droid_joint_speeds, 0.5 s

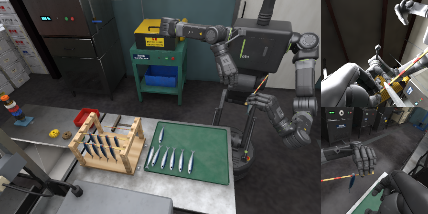R joints 116 47 -94 113 103 -61 44, 409 -72 370, -19 22 -96, 86 51 -6, 17, tips 15 25 125, 15 69 126, 6 44 74, -9 40 66, -21 39 60. L joints 48 12 -25 63 -35 92 100, 450 21 331, -36 -92 -17, 16 12 -98, 0, tips 15 -40 124, 20 -54 125, 5 -52 125, -13 -50 121, -27 -51 109. Torso joints 380. Base. Camera 1150 -55 876, -65 -34 -68, -41 91 -7

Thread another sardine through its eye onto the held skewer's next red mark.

[-0.10, 0.21, -0.06, -0.13, 0.31, 0.01, 0.17, 0.82, 0.000, 0.000, 0.000, 0.000, 0.000, 0.000, 0.000, 0.000, 0.000, 0.000, 0.000, 0.000, 0.000, 0.000, 0.000, 0.00, 0.00, 0.00, 0.00, 0.00, 0.00, 0.00, 1.00, -0.003, 0.000, 0.000, 0.000, 0.000, 0.000, 0.000, 0.000, 0.000, 0.000, 0.000, 0.000, 0.000, 0.000, 0.000, 0.000, 0.000, 0.000, 0.000]
